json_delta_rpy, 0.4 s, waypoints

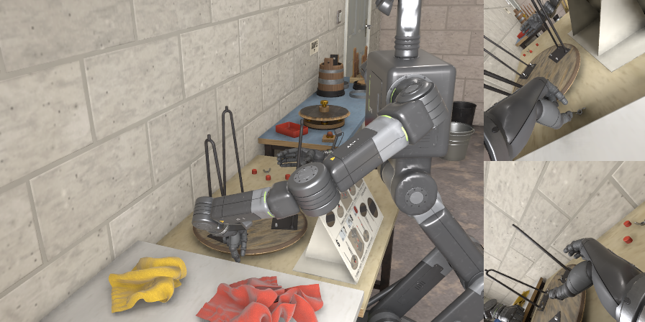R 293 -306 156, 64 77 4, 77 -64 5, 87, tips 15 -4 124, 21 98 125, 4 98 125, -13 98 121, -28 99 105. L 464 157 47, -10 -2 -99, 39 92 -6, 7, tips 15 -31 124, 15 -62 125, 6 -44 75, -10 -40 66, -21 -39 60. Base. Camera 381 1360 818, 5 -93 -37, -100 -4 -4

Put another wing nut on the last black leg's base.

{"right": {"position": {"x": 0.1, "y": 0.1, "z": 0.0}, "rotation": {"roll": 0.1, "pitch": 0.0, "yaw": 0.0}, "thumb": {"thumb_x": -0.2, "thumb_y": -0.7, "thumb_z": 0.0}, "index": {"index_x": -0.1, "index_y": -0.3, "index_z": -0.1}, "middle": {"middle_x": 0.0, "middle_y": 0.1, "middle_z": 0.0}, "ring": {"ring_x": 0.0, "ring_y": 0.2, "ring_z": 0.0}, "little": {"little_x": -0.2, "little_y": 0.6, "little_z": -0.3}}, "left": {"position": {"x": -0.4, "y": 3.4, "z": -28.7}, "rotation": {"roll": 0.0, "pitch": 0.0, "yaw": 0.5}, "grip": 0.08, "thumb": {"thumb_x": -0.4, "thumb_y": 0.6, "thumb_z": -0.4}, "index": {"index_x": -0.4, "index_y": -0.8, "index_z": 0.1}, "middle": {"middle_x": -0.1, "middle_y": 0.2, "middle_z": -0.1}, "ring": {"ring_x": -0.1, "ring_y": -0.4, "ring_z": 0.4}, "little": {"little_x": 0.4, "little_y": -0.7, "little_z": -0.3}}, "base": {"forward": 0.1, "left": -0.1, "turn_left": 0.0}}
